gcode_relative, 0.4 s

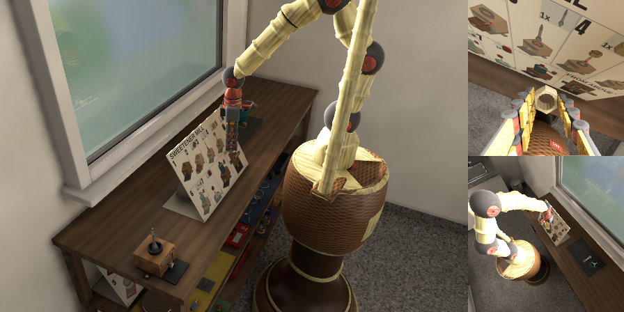R 389 185 1028, 0 -1 -100, 62 -78 0, 35. Base. Camera -338 1153 1823, 48 -66 -58, -79 -61 4

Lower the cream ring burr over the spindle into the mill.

G91 G1 X-15.7 Y94.0 Z6.7 A-0.2 B-0.4 C6.7 S24.8
